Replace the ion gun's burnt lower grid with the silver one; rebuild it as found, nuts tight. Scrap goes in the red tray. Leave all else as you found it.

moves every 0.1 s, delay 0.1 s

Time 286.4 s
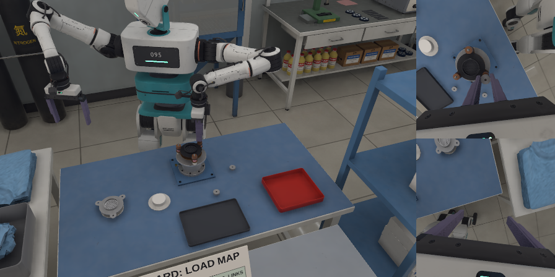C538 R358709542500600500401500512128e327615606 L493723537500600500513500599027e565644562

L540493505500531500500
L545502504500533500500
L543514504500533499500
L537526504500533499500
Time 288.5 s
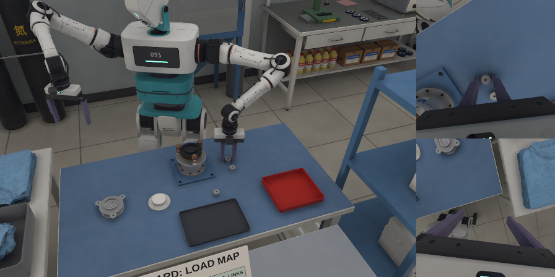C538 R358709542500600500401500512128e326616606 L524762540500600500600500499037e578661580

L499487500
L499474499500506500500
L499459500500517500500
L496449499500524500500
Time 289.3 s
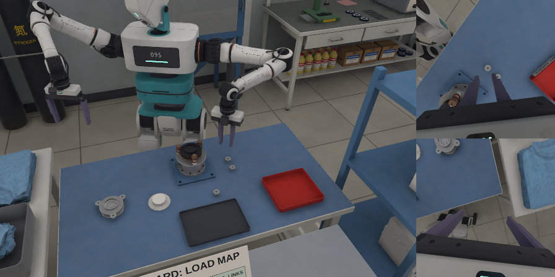C538 R358708542500600500401500512128e327615606 L519731539499600499589500454037e579654581

L456479491500527499500e476479457
L449491491500527500500e468482453
L447497490501526501500e461484453
L447499490501526501500
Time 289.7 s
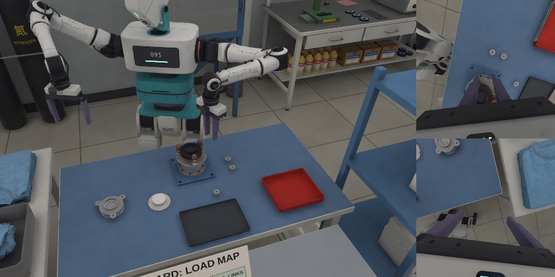C538 R358709542500600500401500512128e327616606 L499722535500600500562500422037e565645561

L446500489500526501500
L449505490499526500500
L453513491499526501500
L467520493500520501500
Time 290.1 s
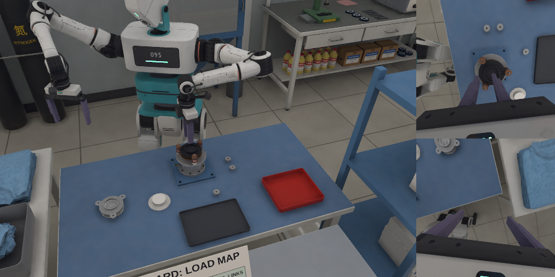C538 R358708542500600500401500512128e327615606 L476724531501600500526500404037e546645545

L486523497500510501500
L497518499e496507497
L501509500e500501500
L501503500
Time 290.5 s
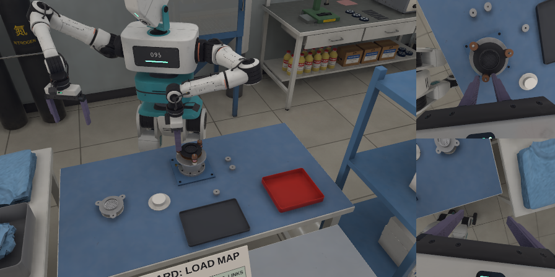C538 R358708542500600500401500512128e327615606 L470732529500600501513500401037e541648542

hold
hold
L500500500500500500463
hold
hold
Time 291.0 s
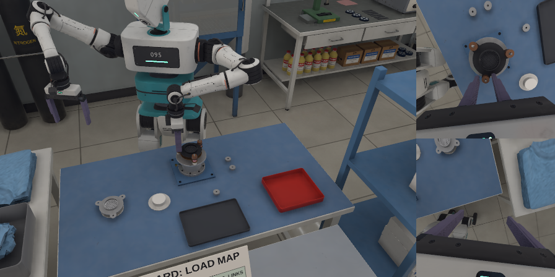C538 R358708542500600500401500512128e326616606 L470733529500600500513500401037e542648542

hold
hold
hold
L500499500
L500492500
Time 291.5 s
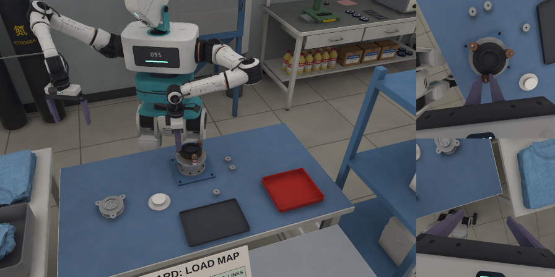C538 R358709542500600500401500512128e326616606 L470732529500600500513500401020e542648542

L500484500
L500479500
L503477500
L518480500
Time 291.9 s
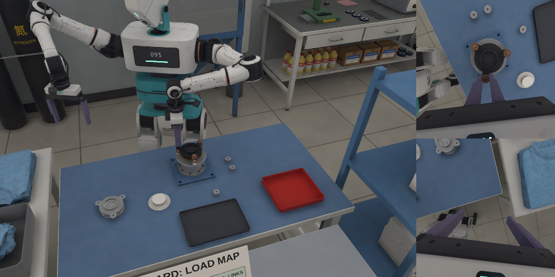C538 R358709542500600500401500512128e326616606 L470724529500600500513500401020e543644544

L533484500
L545491501e537499526
L551497501e540503531
L552500501e539508534
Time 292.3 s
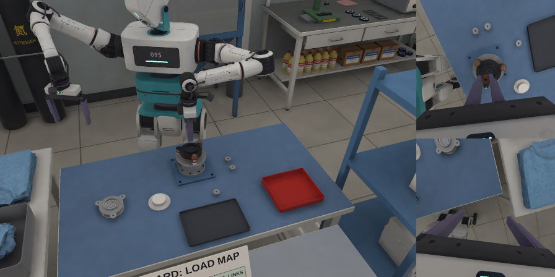C538 R358708542500600500401500512128e326615606 L488719530499600500513500401020e559644555

L552501501e537510537
L552501501
L552500501
L552500501
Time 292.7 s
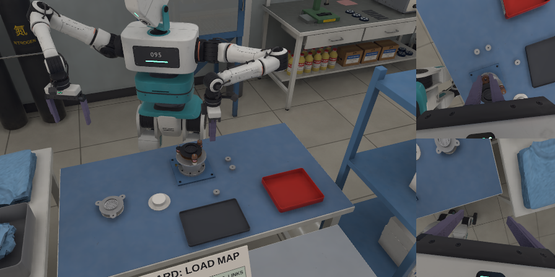C538 R358709542500600500401500512128e326616606 L512720530499600500513500401020e574650573

L552501501
L550509501
L545520501
L536533500
